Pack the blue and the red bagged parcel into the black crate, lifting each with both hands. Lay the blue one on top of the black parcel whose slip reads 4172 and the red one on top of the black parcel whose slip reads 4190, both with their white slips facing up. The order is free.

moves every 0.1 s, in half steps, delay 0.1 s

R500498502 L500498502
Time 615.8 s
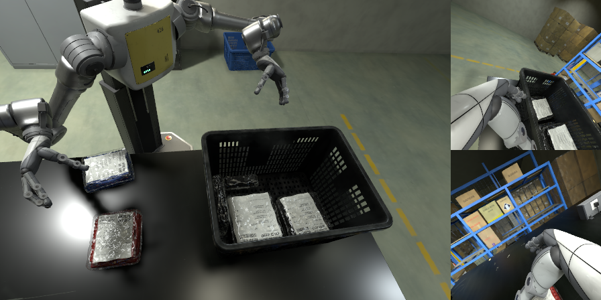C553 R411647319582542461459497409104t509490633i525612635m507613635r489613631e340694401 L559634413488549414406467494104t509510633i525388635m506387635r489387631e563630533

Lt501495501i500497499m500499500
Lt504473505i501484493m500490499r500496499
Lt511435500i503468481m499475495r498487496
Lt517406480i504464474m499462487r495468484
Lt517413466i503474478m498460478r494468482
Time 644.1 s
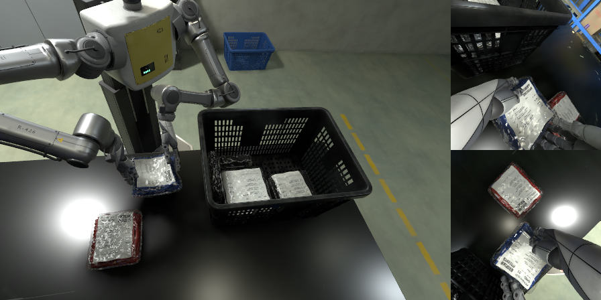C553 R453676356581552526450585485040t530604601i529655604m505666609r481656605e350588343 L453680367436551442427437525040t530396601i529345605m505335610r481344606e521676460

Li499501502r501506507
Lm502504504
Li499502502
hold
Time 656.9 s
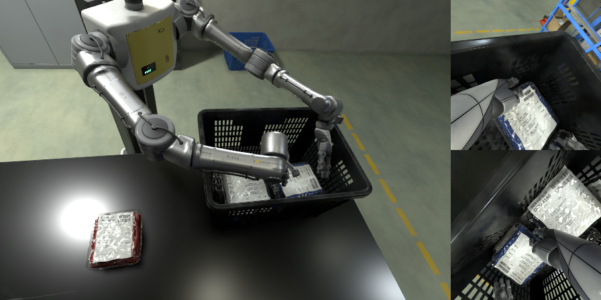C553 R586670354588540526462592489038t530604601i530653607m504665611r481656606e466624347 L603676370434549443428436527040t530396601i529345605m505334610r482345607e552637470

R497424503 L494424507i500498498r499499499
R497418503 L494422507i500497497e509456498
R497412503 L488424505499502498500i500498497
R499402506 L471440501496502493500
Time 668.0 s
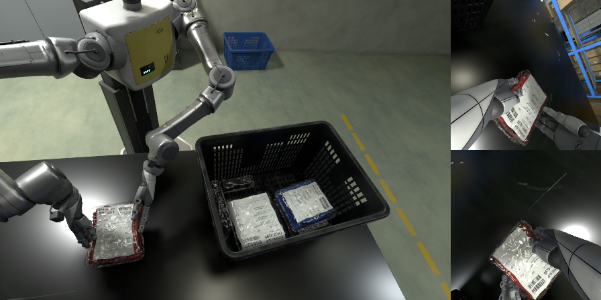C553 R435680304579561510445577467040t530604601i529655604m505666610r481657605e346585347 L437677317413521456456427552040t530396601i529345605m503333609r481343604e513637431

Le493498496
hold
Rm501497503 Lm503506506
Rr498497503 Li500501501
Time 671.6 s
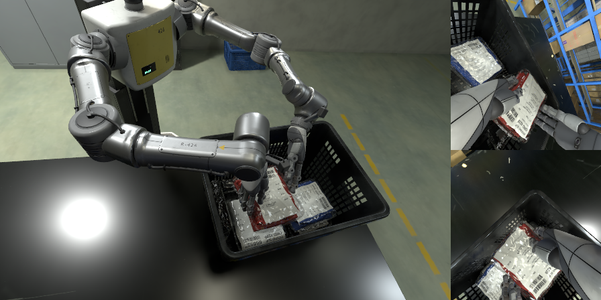C553 R553644324577560522451577460040t530604601i529655604m505665609r481657605e442604332 L553642339418518445452426547040t530396601i529345605m505335610r481343605e553619465

R505566503 L491566496
R503562503 L487558495r502504505
R501556502i501495505 L487554495
R501548504 L485546494
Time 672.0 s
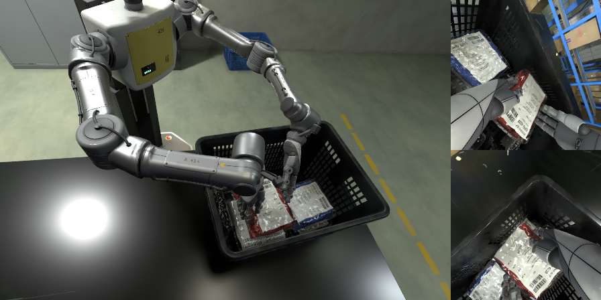C553 R554657323577560522451577460040t530604601i529655604m505665610r481656605e442612331 L554655338418518445452426547040t530396601i529345605m505334610r480343605e550627463

R501538504 L484536496m500506506
R502520507m500498504 L484516498r501505504
R502506509r499497503 L485502501
hold
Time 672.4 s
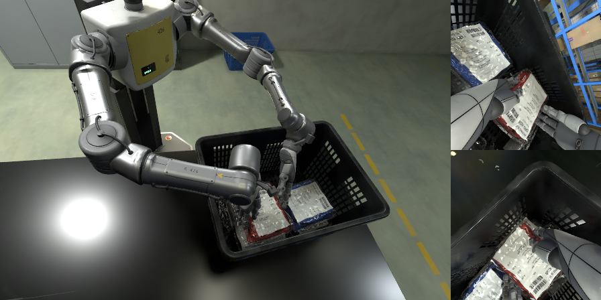C553 R554668322577560522451577460040t530604601i529655604m505666610r481656605e442616331 L554665336418518445452426547039t530396601i529345605m505335611r481344606e548631461

Rm500497503
Rm500498502 Li500501501m499504505
R495496503 L498492508r501503504
R480494497m500497503r499498503 L511492513
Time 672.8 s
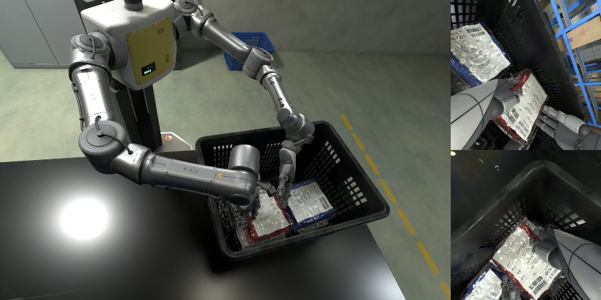C553 R553668322577560522451577460040t530604601i529655604m505666610r481656605e442616331 L554665336418518445452426547040t530396601i529345605m505335611r481345606e548632461

R473492493 L519490517r501502503
R473488493 L519486517i500500499m500504504
R479488495m500500499r500501499 L515484514i500499499m500502502
R486486499i500499501m500502498r501502498 L511484513r499498498
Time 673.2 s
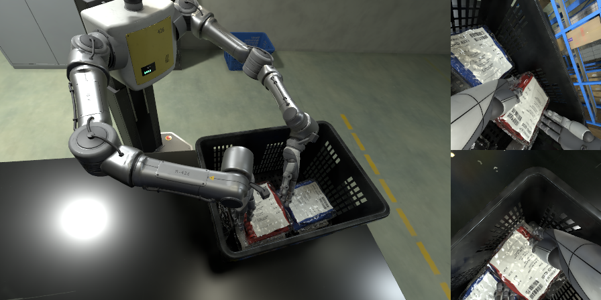C553 R549667320578559522452578460037t530604601i530652608m505663613r480654608e437616329 L558664338417517446453426548038t530396601i529346606m504337614r482346608e548631460

R491480502i499503497m500503497r501502497 L504476509m501500499r499497497
R493470502i499504496 L504466509m501499498
R491456502 L502454511m500497496
R491442502i500502498 L500442510m500496497e504466499
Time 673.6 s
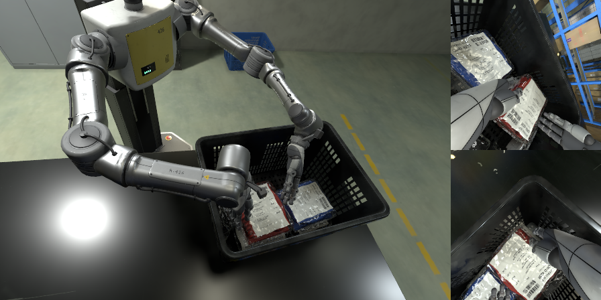C553 R547663319578558523453579460039t530604601i529653607m505666610r481656606e434614328 L560660340417516446454426549038t530396601i529345605m505338614r481344606e548629461

R495430505 L496430509
R494426509 L493424511m500499499
R496420509 L491420512m500499499
R493414511 L493414513m500498497
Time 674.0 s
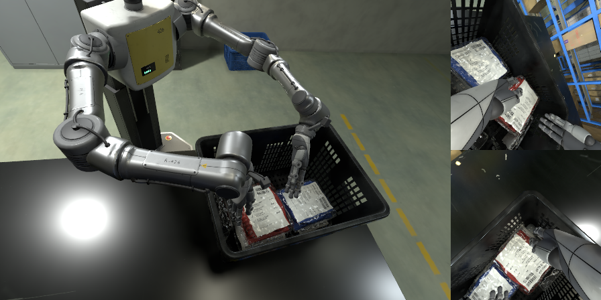C553 R546650320578558523453579460040t530604601i529655605m505666610r481656605e433608328 L560647341417516446454426549040t530396601i529345605m505334610r481344606e551622463

R488406514 L488406516m500498498
R483398519 L483400521m500498497e507446512
R475398527 L471398526
R465404533 L463402532m500499498
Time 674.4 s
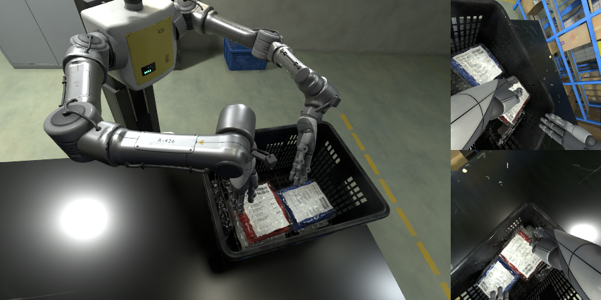C553 R543631322578558523453579460040t530604601i529655605m505666610r481656605e433599329 L558629343417516446454426549040t530396601i529345605m505334610r481344606e554612467

R461424532 L461422534m500501501
R466442529 L466442531
R479466518 L479466520
R492486508
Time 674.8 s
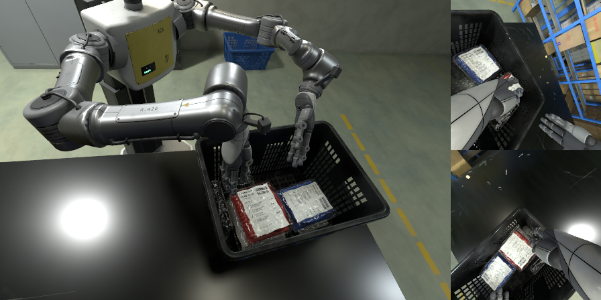C553 R536615328578558522453579460040t530604601i529655605m505666610r481656605e428591329 L550612349417516446454426549040t530396601i529345605m505334609r481344606e557604475

hold
hold
hold
hold
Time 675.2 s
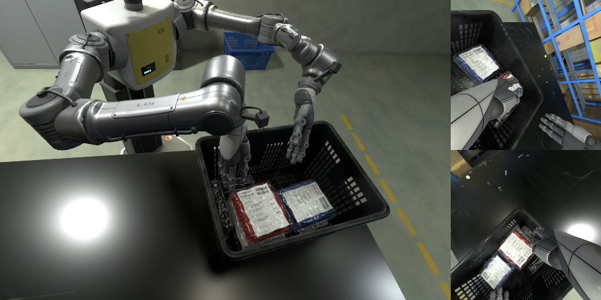C553 R535613328578559523453579460040t530604601i529655605m505666610r481656605e427590329 L550611349417516446454426549040t530396601i529345605m505334610r481344606e557603476

L496496507
R497498505 L494498507
L497498505
R499498506
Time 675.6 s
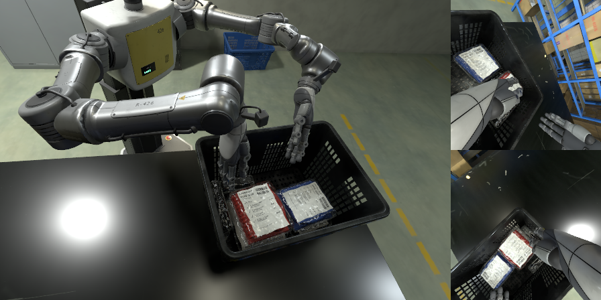C553 R535613328578558523453579460040t530604601i529655605m505666610r481656605e427590329 L549610350417516446454426549040t530396601i529345605m505334610r481344606e558603476

hold
hold
hold
hold
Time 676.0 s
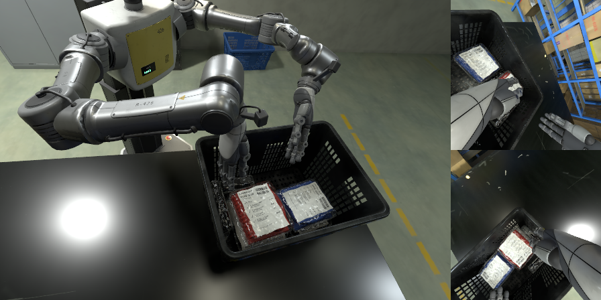C553 R535613329578558523453579460040t530604601i529655605m505666610r481656605e427590329 L549610350417516446454426549040t530396601i529345605m505334610r481344606e558603476

hold
hold
hold
hold
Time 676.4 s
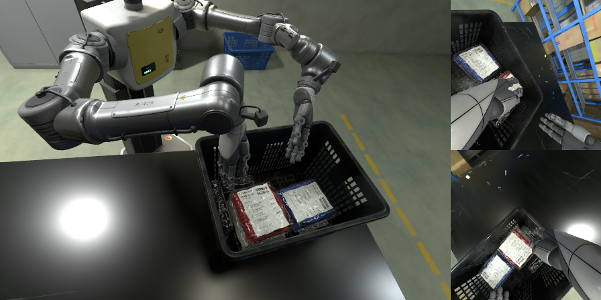C553 R535613329578558523453579460040t530604601i529655605m505666610r481656605e427590329 L549610350417516446454426549040t530396601i529345605m505334610r481344606e558603476

done
